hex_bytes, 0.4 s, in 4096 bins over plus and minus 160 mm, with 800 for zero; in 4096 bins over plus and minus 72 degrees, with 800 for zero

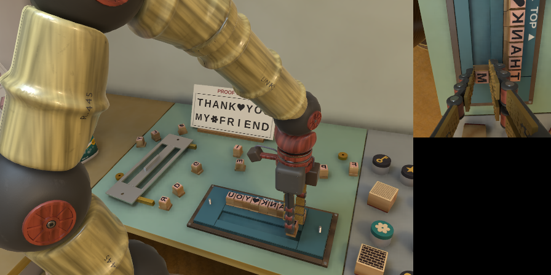R 118 614 530, 0 100 0, 42 0 91, 21. Base. Camera 675, -7 57 82, 99 11 0

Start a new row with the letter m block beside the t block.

7C27FF853800800800DBB800800800
